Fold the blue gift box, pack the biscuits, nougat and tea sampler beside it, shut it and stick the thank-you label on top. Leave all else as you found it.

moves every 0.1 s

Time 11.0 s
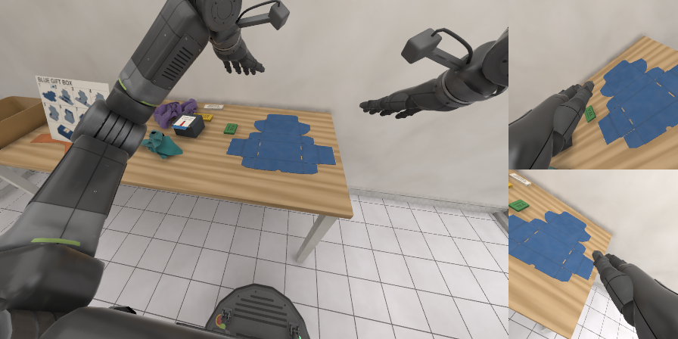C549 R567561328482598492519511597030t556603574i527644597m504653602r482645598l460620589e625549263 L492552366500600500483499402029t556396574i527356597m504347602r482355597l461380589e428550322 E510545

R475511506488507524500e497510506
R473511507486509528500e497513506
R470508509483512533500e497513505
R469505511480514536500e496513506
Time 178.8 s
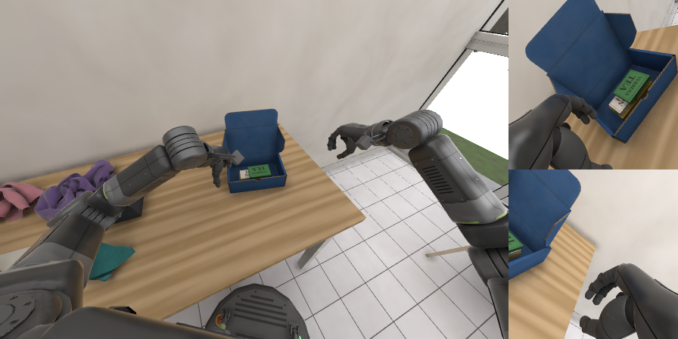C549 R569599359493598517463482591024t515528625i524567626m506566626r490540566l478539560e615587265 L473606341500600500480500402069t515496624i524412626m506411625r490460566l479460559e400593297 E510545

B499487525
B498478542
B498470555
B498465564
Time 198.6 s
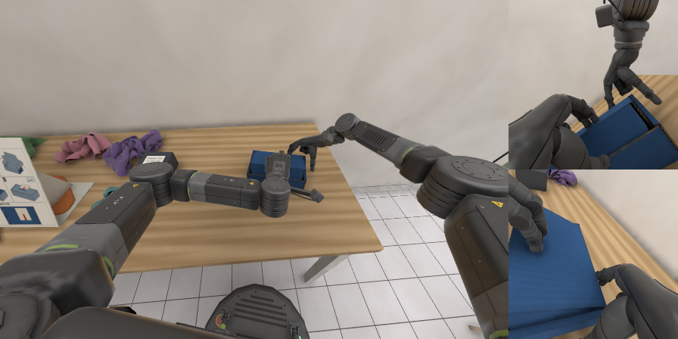C549 R546627374482597482430500571096t515488623i525607624m507606625r491541566l479539559e591564294 L523613350510586549484550415051t515485624i524419625m506419626r490459566l478461559e435586316 E510545

Ri499499500 L498505493491500502500t500503500i500498500m500498500
L498509492488499503500e502499501
L499513492487499503500t500501500i500502500m500502500e502499501
Ri500502499 L499515494488500502500
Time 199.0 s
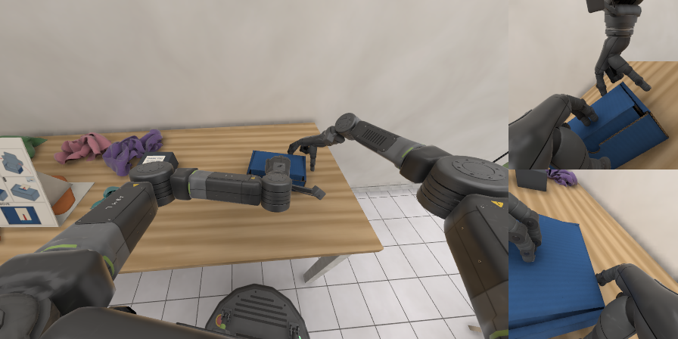C549 R546627374482597482430500571096t515488623i524602625m507606625r491541566l479539559e591564294 L522618347506593535483536408055t515487624i524418625m506416626r490459566l478461559e436585316 E510545

L499510496492500501500i500503500m500504499
L499503498m500505499
Lm500505499
Lm500505500
Ri500505498
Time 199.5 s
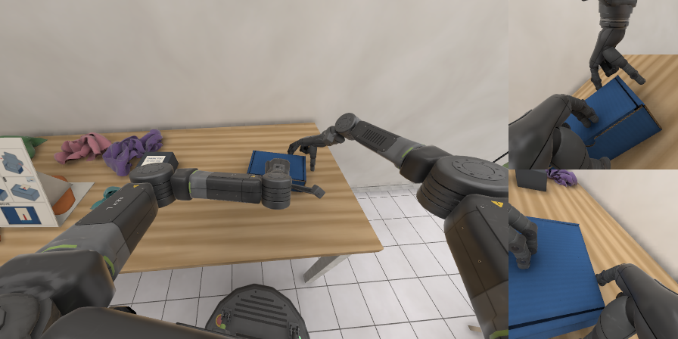C549 R546627375482597482430500571096t515488623i523602626m507606625r491541566l479539559e591564294 L522620346506595531483531407052t515487624i524420625m506419625r490459566l478461559e436586315 E510545

Ri500506498 L499501499m500504500
L499502499
Ri500503499 L499504500
L500504500
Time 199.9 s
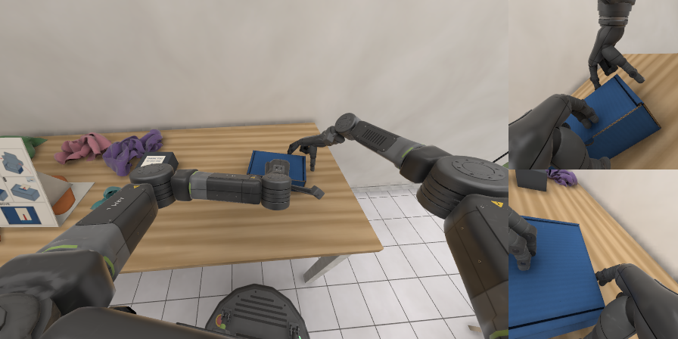C549 R546627375482597482430500571096t515488623i523607624m507606625r491541566l479539559e591564294 L522621347506595531483531407051t515487624i524420625m506421625r490459566l478461559e436587315 E510545

L500505499
Ri500499500 L500504499m500501500
L499506499
L499508499m500501501
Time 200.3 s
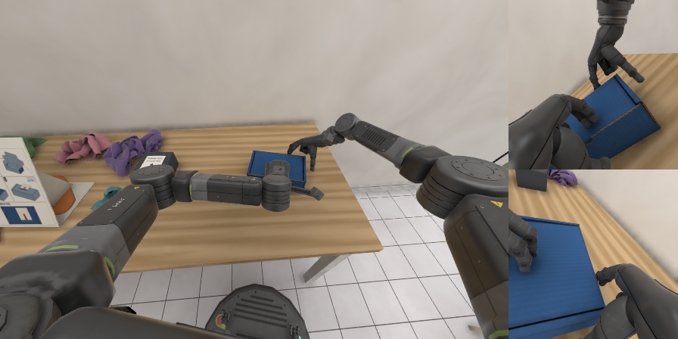C548 R546626375482597482430500571096t515488623i523605624m507606625r491541566l479539559e591564295 L522622347506595532483533407051t515487624i524420625m506421624r490459566l478461559e436587315 E510545

L499508499
L499499499m500500502
hold
L500499501499500500500
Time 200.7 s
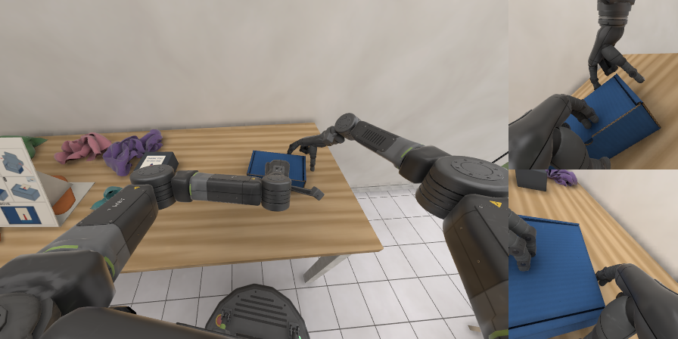C548 R546627375482597482430500571096t515488623i523606624m507606625r491541566l479539559e591564294 L522622347506595532483532407051t515487624i524420625m506421625r490459566l478461559e436587315 E510545

hold
hold
L499501499m500498501
R502492502 L493490502501502499500t500499500i500501500m500499500
R505480508 L482472508506505497500
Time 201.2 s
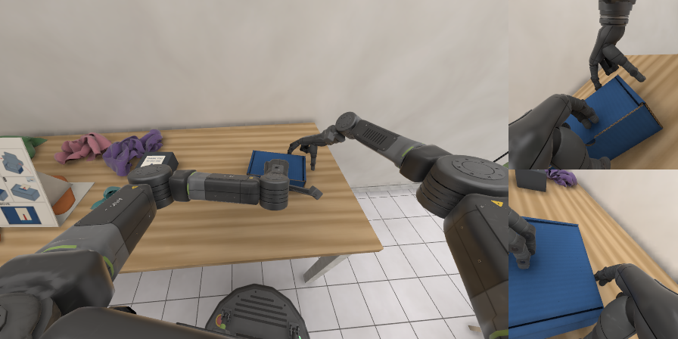C549 R547625375482597482430500572096t515488623i523606624m507606625r491541566l479539559e591563294 L521619348507594533482534408051t515486624i524420625m506421626r490459566l478461559e434587315 E510545

R508469509 L467461512511508496500t500498500m500502500e452480498
R509464504 L453466510513509495500t500493499i500503499m500505499r500500499l500500499e436480489
R508470499501498499500t500505501i500490501m500494500 L445476508513508495500t500499500i500501500m500501500r500500501l501500500e428484478
R506481495502495499500t500511501i500484501m500488500 L441481507512508495500t500492499i500505500m500504499r500500499l501500499e426485468
